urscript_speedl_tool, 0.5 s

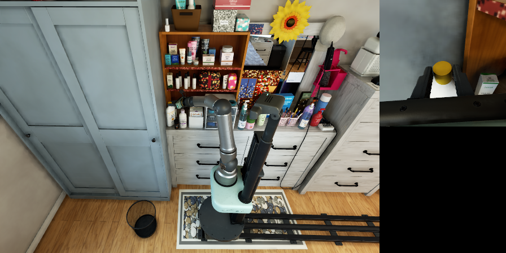R -153 830 1241, -82 38 43, 46 0 89, 32. Base. Camera 1961, 0 65 76, 100 0 0

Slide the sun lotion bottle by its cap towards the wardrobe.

speedl(in_tool([0.003, -0.018, 0.006, 0.14, 0.00, -0.05]), a=5)
rq_move(219)
set_base([0.000, 0.000, 0.000])
